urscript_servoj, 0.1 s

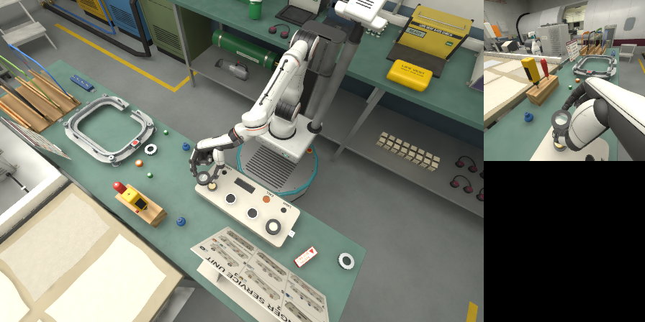R joints -6 -8 111 -63 52 109, 666 -51 120, 63 14 -76, 23 -97 1, 31, tips 21 31 176, 22 101 177, 9 64 89, -14 60 80, -31 60 72. Torso joints 272. Base. Camera 902 294 926, -41 -28 -87, -58 81 1
servoj([-0.0986, -0.1355, 1.9290, -1.1054, 0.9146, 1.8965])
rq_move(198)
set_thumb([0.021, 0.031, 0.176])
set_index([0.022, 0.101, 0.177])
set_middle([0.009, 0.064, 0.089])
set_ring([-0.014, 0.060, 0.080])
set_little([-0.031, 0.060, 0.072])
set_torso([0.272])
set_base([0.000, 0.000, 0.0000])

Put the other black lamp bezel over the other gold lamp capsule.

servoj([-0.1452, -0.1585, 1.9848, -1.1162, 0.8972, 1.9310])
rq_move(226)
set_thumb([0.023, 0.050, 0.172])
set_index([0.024, 0.082, 0.173])
set_ring([-0.014, 0.061, 0.079])
